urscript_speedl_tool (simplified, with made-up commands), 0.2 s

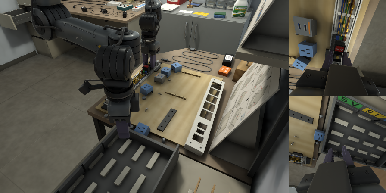R -68 407 364, 0 100 0, -1 0 -100, 31. L 10 485 861, 0 100 0, -86 0 51, 31. Base. Camera 531, -2 63 78, 100 3 0

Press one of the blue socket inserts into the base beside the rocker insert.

right: speedl(in_tool([0.000, 0.000, 0.000, 0.00, 0.00, 0.00]), a=5)
right: rq_move(171)
left: speedl(in_tool([0.000, 0.000, -0.009, 0.00, 0.00, 0.00]), a=5)
left: rq_move(103)
set_base([0.000, 0.000, 0.00])
